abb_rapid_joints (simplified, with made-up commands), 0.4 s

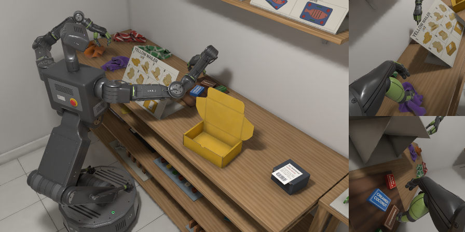R joints 76 53 -34 53 96 -98 -95, 566 -439 1010, 41 0 -91, 4 100 2, 77, tips 15 1 124, 24 93 126, 7 93 125, -9 40 65, -21 39 60. L joints 88 55 -58 97 104 -77 -13, 496 196 1076, 6 -11 -99, -54 83 -13, 40, tips 15 -19 124, 23 -74 125, 7 -74 125, -10 -40 66, -21 -39 60. Torso joints 346. Base. Camera -1031 -1148 2022, 70 38 -61, 47 -88 0
T_ROB_R: MoveAbsJ [75.6,52.9,-34.4,53.0,95.5,-98.4,-95.3], v10, fine, tool0;
T_ROB_R: g_MoveTo 77.2;
T_ROB_R: Set_thumb [15.1,0.7,124.5];
T_ROB_R: Set_index [23.8,92.9,125.6];
T_ROB_R: Set_middle [6.6,93.0,125.2];
T_ROB_R: Set_ring [-9.5,39.8,65.5];
T_ROB_R: Set_little [-21.4,39.0,59.7];
T_ROB_L: MoveAbsJ [87.9,54.7,-57.6,96.5,103.5,-77.3,-13.3], v10, fine, tool0;
T_ROB_L: g_MoveTo 39.7;
T_ROB_L: Set_thumb [14.6,-19.4,124.2];
T_ROB_L: Set_index [23.5,-73.9,125.1];
T_ROB_L: Set_middle [6.6,-74.3,125.1];
T_ROB_L: Set_ring [-9.8,-40.2,66.1];
T_ROB_L: Set_little [-21.0,-38.8,59.8];
Set_torso [346.3];
Set_base [0.0,0.0,0.0];

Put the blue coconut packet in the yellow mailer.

T_ROB_R: MoveAbsJ [66.3,54.1,-33.3,54.7,96.3,-92.1,-99.5], v200, fine, tool0;
T_ROB_R: g_MoveTo 77.0;
T_ROB_R: Set_thumb [15.5,1.3,124.5];
T_ROB_R: Set_index [23.7,92.7,125.6];
T_ROB_R: Set_middle [6.5,92.5,125.2];
T_ROB_R: Set_little [-21.0,39.1,59.2];
T_ROB_L: MoveAbsJ [87.7,54.7,-57.7,96.6,103.5,-77.2,-13.3], v10, fine, tool0;
T_ROB_L: Set_thumb [14.7,-19.2,124.2];
T_ROB_L: Set_index [23.4,-73.9,125.0];
T_ROB_L: Set_ring [-9.8,-40.2,66.2];
T_ROB_L: Set_little [-21.6,-38.8,60.0];
Set_torso [347.5];
Set_base [0.1,0.1,0.0];
